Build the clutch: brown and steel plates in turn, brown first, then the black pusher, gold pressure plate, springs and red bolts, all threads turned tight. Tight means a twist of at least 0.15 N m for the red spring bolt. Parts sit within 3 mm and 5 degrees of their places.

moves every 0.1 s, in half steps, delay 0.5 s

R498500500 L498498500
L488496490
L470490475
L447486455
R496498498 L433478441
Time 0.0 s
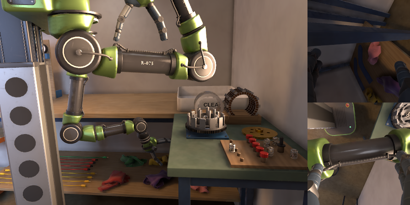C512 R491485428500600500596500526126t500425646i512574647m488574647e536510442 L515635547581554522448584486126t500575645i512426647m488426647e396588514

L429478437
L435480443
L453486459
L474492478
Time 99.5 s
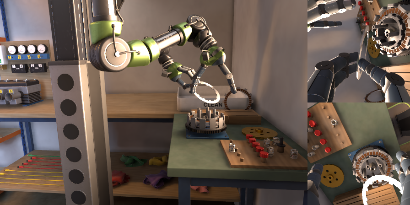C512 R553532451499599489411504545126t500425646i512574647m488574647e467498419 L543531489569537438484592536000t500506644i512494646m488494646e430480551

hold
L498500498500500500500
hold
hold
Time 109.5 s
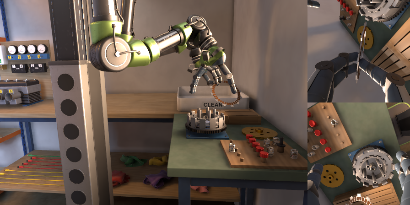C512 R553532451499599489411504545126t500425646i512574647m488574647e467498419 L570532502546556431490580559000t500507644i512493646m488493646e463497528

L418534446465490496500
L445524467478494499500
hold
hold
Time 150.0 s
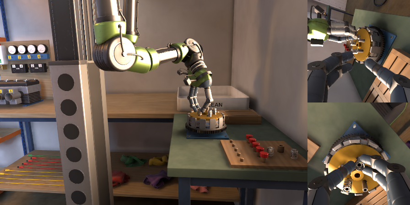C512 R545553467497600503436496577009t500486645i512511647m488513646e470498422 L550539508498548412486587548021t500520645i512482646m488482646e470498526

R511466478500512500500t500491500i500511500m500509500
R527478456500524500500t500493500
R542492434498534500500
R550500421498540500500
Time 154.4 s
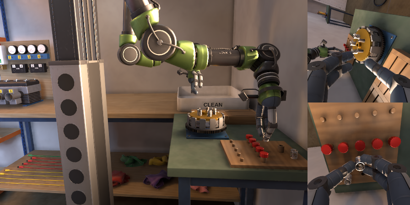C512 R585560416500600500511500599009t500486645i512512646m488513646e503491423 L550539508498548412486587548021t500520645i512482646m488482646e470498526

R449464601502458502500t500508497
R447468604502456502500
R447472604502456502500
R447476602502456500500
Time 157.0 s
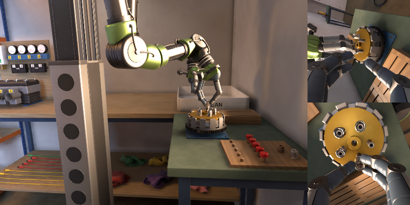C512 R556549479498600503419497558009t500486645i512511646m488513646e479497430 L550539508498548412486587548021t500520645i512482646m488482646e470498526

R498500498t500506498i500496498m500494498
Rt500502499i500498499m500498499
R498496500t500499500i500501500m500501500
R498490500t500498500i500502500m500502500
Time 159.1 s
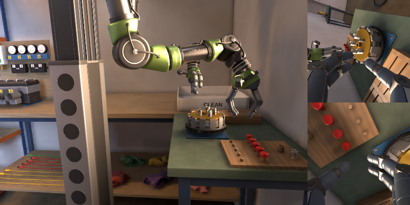C512 R578552442497600501416497554031t500475645i512523646m488524647e483497424 L550539508498548412486587548021t500520645i512482646m488482646e470498526

R552524406498498498500
R534514437
R514506470
hold
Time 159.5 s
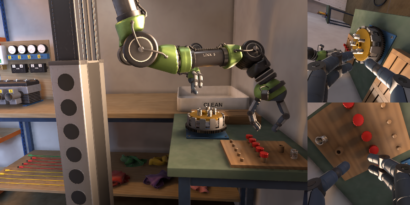C512 R591560420498600501415498553031t500475645i512523646m488524647e491495421 L550539508498548412486587548021t500520645i512482646m488482646e470498526

hold
hold
hold
hold
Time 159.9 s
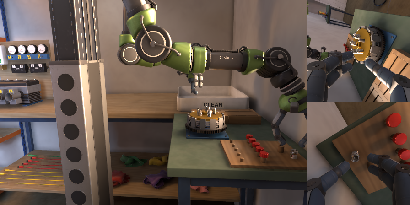C512 R600565403499600501414499551031t500475645i512523646m488524647e501492417 L550539508498548412486587548021t500520645i512482646m488482646e470498526

R502512500t500504500i500496500m500495500
R502524500500500498500
R502530500t500504500i500496500m500495500
R498526500t500504500i500496500m500495500
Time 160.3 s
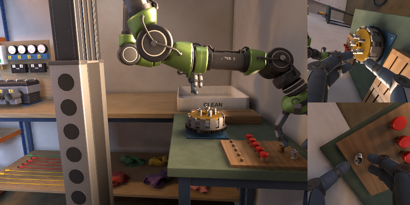C512 R601565403499600500414499551031t500475645i512523646m488524647e501492417 L550539508498548412486587548021t500520645i512482646m488482646e470498526

R498516500t500504500i500496500m500495500
Rt500504500i500496500m500495500
Rt500504500i500495500m500495500
Rt500504500i500496500m500495500
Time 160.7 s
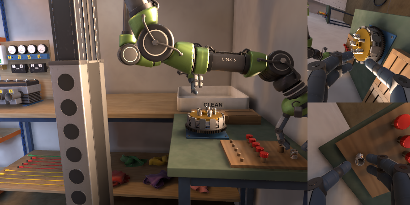C512 R601567403500600500414500551026t500478645i512521646m488521647e502492417 L550539508498548412486587548021t500520645i512482646m488482646e470498526

Rt500504500i500495500m500494500
R498496500t500499500i500499500m500499499
R498482500t500503499i500497499m500497499
R495466505t500507497i500495498m500495498
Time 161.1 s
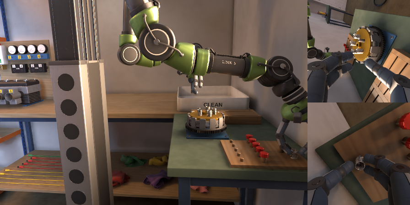C512 R601570403500600500414500551015t500483645i512516646m488515647e503491417 L550539508498548412486587548021t500520645i512482646m488482646e470498526

R479458527500504500500t500510496i500494497m500493497
R459462554500506500500i500494497
R442464578500508502500t500509497i500492497m500493497
R431462590500510502500
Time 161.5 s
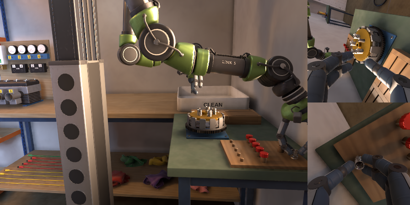C512 R601570403500600500414500551012t500484646i512514647m488512647e503491417 L550539508498548412486587548021t500520645i512482646m488482646e470498526

R428460596500510502500m500494498
R428458596502510502500
R428458596502510502500
R428458596502510502500
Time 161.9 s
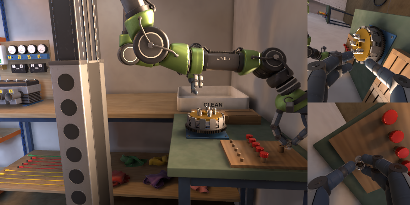C512 R597564408500600500415500553008t500486645i512513646m488511646e498493418 L550539508498548412486587548021t500520645i512482646m488482646e470498526

R428460596502510502500
R428460596502510502500
R428462596502512502500
R426464596501512504500
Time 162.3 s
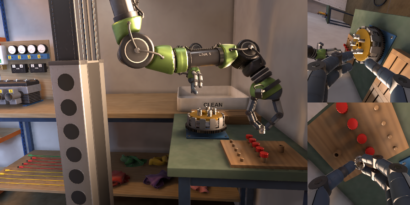C512 R585557425500600500419500558008t500487645i512513646m488511646e487496422 L550539508498548412486587548021t500520645i512482646m488482646e470498526

R426470598502512504500
R424476599502510504500
R422486601502510502500
R422494599502510502500
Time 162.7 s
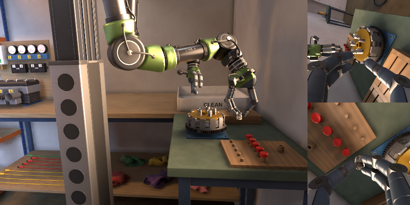C512 R573550442500600501422499563008t500487645i512513646m488511646e479498423 L550539508498548412486587548021t500520645i512482646m488482646e470498526

R427506592502510502500
R438514581502510504500
R458514552
R479508525
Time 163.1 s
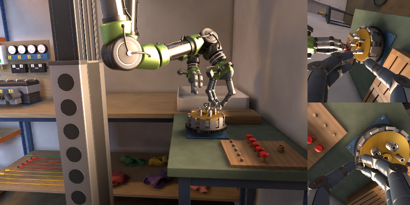C512 R560545459499600502427498568008t500487645i512513646m488511646e475498424 L550539508498548412486587548021t500520645i512482646m488482646e470498526

hold
hold
hold
hold
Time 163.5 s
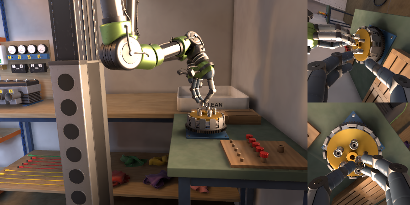C512 R548546475498600502431497573008t500487645i512513646m488511646e475498426 L550539508498548412486587548021t500520645i512482646m488482646e470498526

R496502501500500498500
R496506502498500496500
R496516502
R498522500499500496500
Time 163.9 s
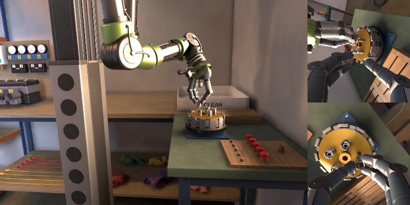C512 R546547477497600503432496573008t500487645i512513646m488511646e475498427 L550539508498548412486587548021t500520645i512482646m488482646e470498526

R498528498
R498528498
R496520499500500500500
hold
R498502500
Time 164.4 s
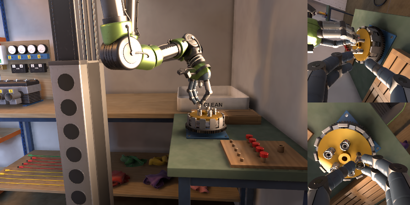C512 R546548477499600502432498573008t500487645i512513646m488511646e475498427 L550539508498548412486587548021t500520645i512482646m488482646e470498526

hold
hold
R498488498
R498474498
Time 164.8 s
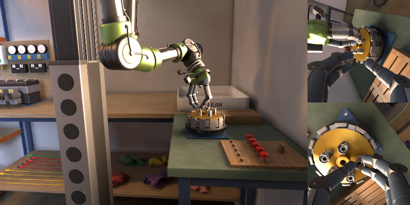C512 R546553477499600502432498573008t500487645i512513646m488511646e474498427 L550539508498548412486587548021t500520645i512482646m488482646e470498526

R498458498
R499452494
R506460467
R514476436
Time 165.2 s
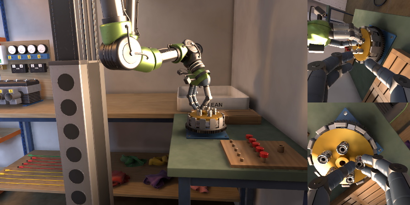C512 R546553477499600502432498573008t500487645i512513646m488511646e474498427 L550539508498548412486587548021t500520645i512482646m488482646e470498526

R520494403
R522504388
R521514380
R521522382
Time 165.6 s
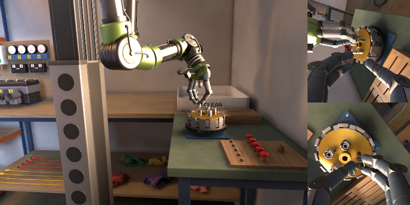C512 R546546477500600502432498573008t500487645i512513646m488511646e474498427 L550539508498548412486587548021t500520645i512482646m488482646e470498526

R519532383
R520536387498498500500
R520540387
R520542387
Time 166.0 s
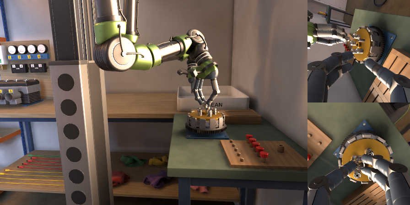C512 R550545460499600503432497573008t500487645i512513646m488511646e470498422 L550539508498548412486587548021t500520645i512482646m488482646e470498526

R520542387
R520542387
R520542387
R522542388
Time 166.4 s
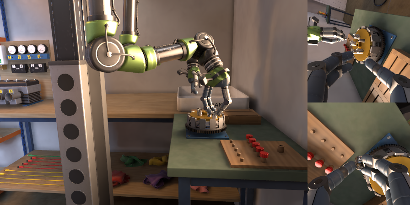C512 R554551440498600503431497573008t500487645i512513646m488511646e464498418 L550539508498548412486587548021t500520645i512482646m488482646e470498526

R521538396
R518532409
R510520438
hold
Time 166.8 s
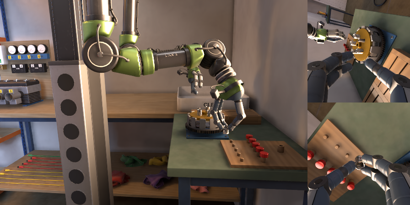C512 R557557423498600503431497572008t500487645i512513646m488511646e461498418 L550539508498548412486587548021t500520645i512482646m488482646e470498526

R499502492
hold
hold
R498502502498500498500
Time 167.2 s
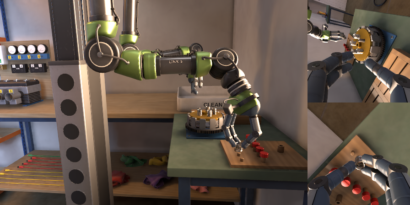C512 R561564404498600503431497573008t500487645i512513646m488511646e464498419 L550539508498548412486587548021t500520645i512482646m488482646e470498526

R497506504498500496500
R495512505
R496516502
R498518500
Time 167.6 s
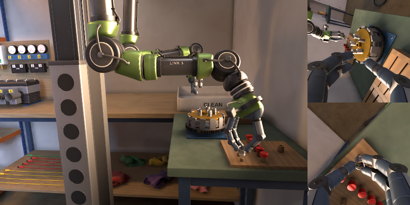C512 R562566400499600502431498573008t500487645i512513646m488511646e465498419 L550539508498548412486587548021t500520645i512482646m488482646e470498526

R500518500
R498514500
hold
hold
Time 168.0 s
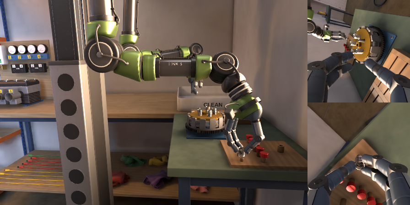C512 R562567401500600501431499573008t500487645i512513646m488511646e464498419 L550539508498548412486587548021t500520645i512482646m488482646e470498526

hold
Rt500506498i500493498m500496499
Rt500502499i500498499m500498499
R498500500t500499500i500501500m500501500
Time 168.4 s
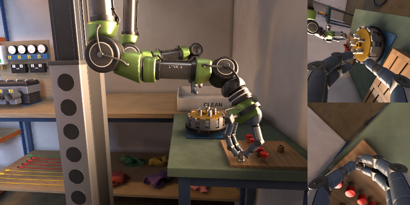C512 R562570401500600501431499573008t500487645i512513646m488511646e465498419 L550539508498548412486587548021t500520645i512482646m488482646e470498526

Rt500498500i500502500m500502500
Rt500497500i500503500m500503500
Rt500496500i500504500m500504500
Rt500494500i500506500m500508500
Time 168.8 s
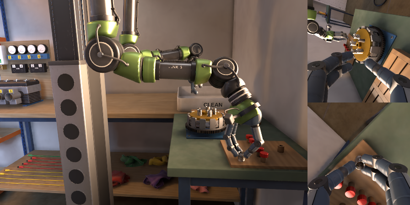C512 R562570401500600501431500573009t500486645i512513647m488511647e465498419 L550539508498548412486587548021t500520645i512482646m488482646e470498526

Ri500504500
hold
Ri500501500
hold
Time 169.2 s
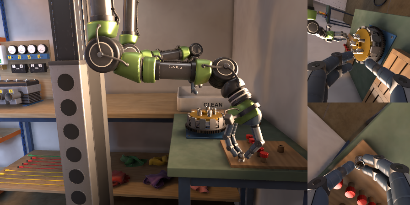C512 R562570401500600501431499573014t500483645i512516647m488514647e465498419 L550539508498548412486587548021t500520645i512482646m488482646e470498526

R498496500
R498490500
R498476500
R497462504
R496452529
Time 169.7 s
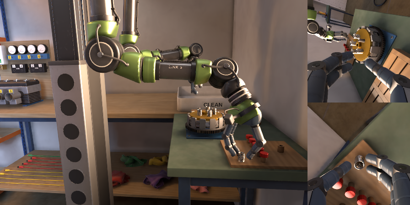C512 R562570401500600501431499573025t500478645i512521647m488521647e465498419 L550539508498548412486587548021t500520645i512482646m488482646e470498526

R494450559500502500500
R489450588
R485452605500504500500
R478456612
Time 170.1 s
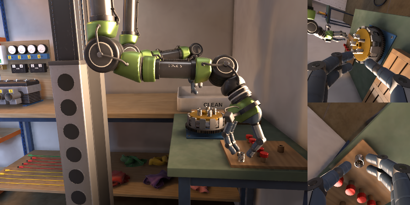C512 R562568401500600501431500573026t500478645i512521647m488521647e464498419 L550539508498548412486587548021t500520645i512482646m488482646e470498526

R475460614502504500500
R469464615502506500500
R467466615
R465472616500506502500
